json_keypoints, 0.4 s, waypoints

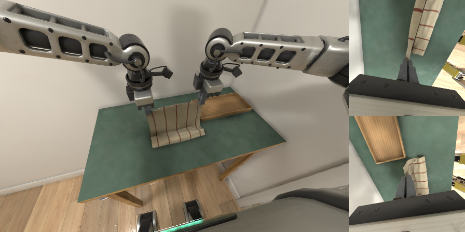R 447 -197 165, 12 1 -99, -99 -5 -12, 2. L 434 16 165, 11 0 -99, -99 -6 -11, 2. Base. Head -12 48. Camera 117 -16 472, 65 -14 -74, -21 -98 0
{"right": {"points": [432.6, -197.7, 284.0, 457.6, -196.3, 166.1, 435.6, -197.4, 163.5]}, "left": {"points": [420.4, 16.2, 284.6, 423.1, 15.8, 164.1, 445.2, 17.1, 166.7]}, "base": [0.0, 0.0, 0.000], "head": [-0.209, 0.839]}

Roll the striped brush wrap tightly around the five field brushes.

{"right": {"points": [396.9, -199.4, 315.5, 423.2, -198.1, 198.0, 403.2, -199.2, 195.2]}, "left": {"points": [384.6, 13.8, 315.3, 391.0, 14.7, 195.0, 410.8, 15.8, 197.8]}}
